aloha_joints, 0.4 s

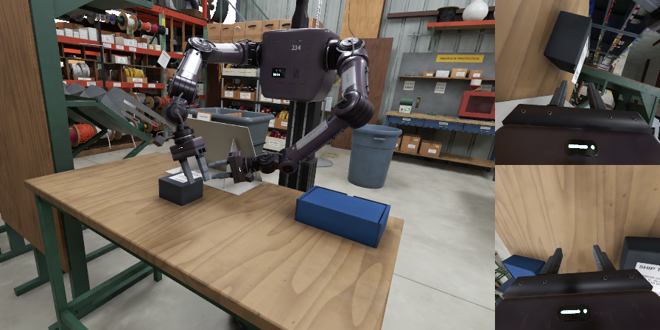R joints 88 10 -123 53 -44 35 -35, 599 -42 130, -8 38 -92, -2 -93 -38, 60. L joints 53 22 -125 85 39 -7 -20, 432 -123 96, 48 -84 -24, 26 -13 96, 38. Torso joints 895. Base. Camera 1189 516 427, -81 -52 -29, -55 83 6
[0.933, 0.376, -2.174, 1.486, 0.685, -0.116, -0.351, 0.35, 1.528, 0.183, -2.154, 0.920, -0.775, 0.614, -0.613, 0.54, 0.895, 0.000, 0.000, 0.000]

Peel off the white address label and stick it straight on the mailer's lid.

[0.802, 0.241, -2.097, 1.222, 0.757, 0.026, -0.260, 0.00, 1.526, 0.180, -2.156, 0.917, -0.774, 0.616, -0.613, 0.54, 0.896, 0.000, 0.000, 0.000]
